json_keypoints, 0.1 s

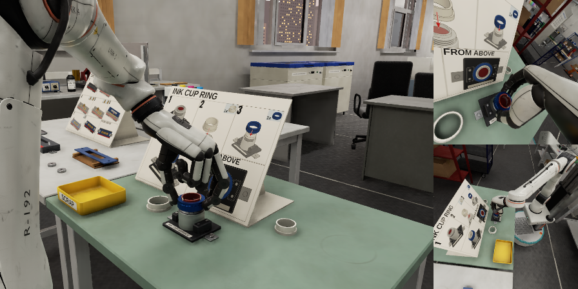R 559 157 70, -1 0 -100, 40 -92 0, 49, tips 22 31 176, 34 101 178, 8 101 177, -14 57 86, -30 57 77. Camera -11 -232 371, 84 48 -26, 50 -87 1
{"arm": {"points": [560.3, 157.0, 190.4, 545.6, 188.6, 70.5, 573.2, 124.9, 70.4], "thumb": [21.5, 30.5, 176.2], "index": [33.6, 101.2, 177.9], "middle": [8.5, 101.3, 177.4], "ring": [-13.7, 57.5, 85.8], "little": [-29.6, 57.0, 77.2]}}

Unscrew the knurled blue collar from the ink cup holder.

{"arm": {"points": [558.9, 156.2, 191.5, 539.3, 174.4, 71.4, 579.6, 138.0, 71.6], "thumb": [22.6, 50.5, 172.3], "index": [32.6, 91.7, 175.9], "middle": [8.5, 92.8, 174.9], "ring": [-13.8, 58.4, 81.8], "little": [-29.7, 58.0, 74.2]}}
